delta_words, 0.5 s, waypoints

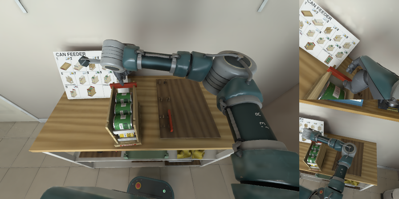R -133 375 415, -2 100 3, -8 -3 100, 26, tips 14 26 124, 21 66 126, 7 67 125, -10 40 60, -22 40 55. Base. Head 9 52. Camera 1449, 0 79 62, 100 0 0

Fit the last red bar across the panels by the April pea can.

R right 87 up 3 near 38 tipnear 3 ccw 30 tipright 1 open 1t500500500i503501500m499501500r500500505l500500503 B500499500 E497500
